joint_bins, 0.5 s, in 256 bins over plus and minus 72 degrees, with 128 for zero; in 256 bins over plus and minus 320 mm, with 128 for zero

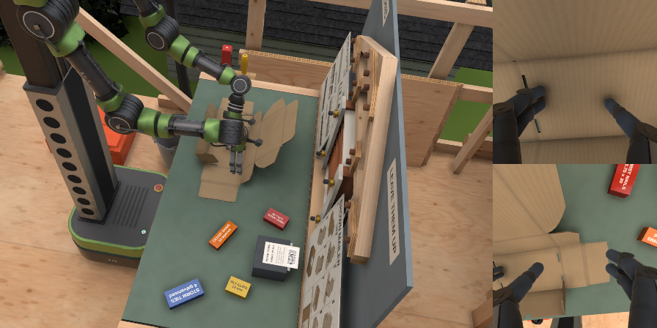R joints 2 18 80 41 -91 91, 601 -165 161, 11 1 -99, -4 -100 -1, 92, tips 0 -56 145, 12 54 147, -12 54 147. L joints -14 20 56 41 -77 85, 542 35 37, 0 1 -100, -16 -99 -1, 87, tips 0 53 145, 12 -51 146, -12 -51 146. Torso joints 835. Base. Camera 703 -1162 1472, -5 60 -80, 98 16 6

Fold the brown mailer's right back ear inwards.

134 144 77 134 163 129 187 128 128 128 128 128 128 128 128 128 128 128 128 128 128 128 145 128 128 128 128 128 128 128 128 128 128 128 128 128
